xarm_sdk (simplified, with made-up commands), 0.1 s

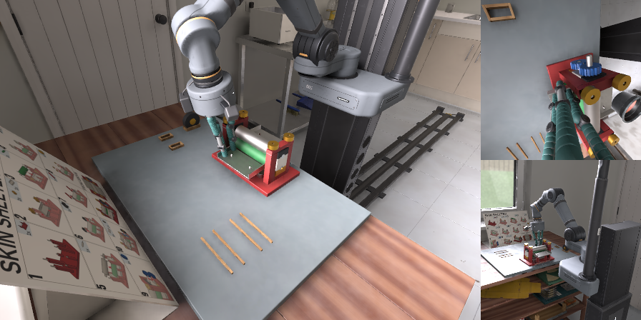R 552 17 73, -24 1 -97, -82 -53 20, 19. Base. Camera 914 474 467, -54 -60 -60, -76 65 3
arm.set_servo_cartesian([552.4, 16.8, 73.3, 168.5, 7.7, -58.7])
arm.set_gripper_position(124)
base.move(0.0, 0.0, 0.0)

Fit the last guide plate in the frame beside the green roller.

arm.set_servo_cartesian([552.5, 16.8, 75.2, 168.6, 7.7, -58.7])
base.move(0.1, 0.0, 0.0)
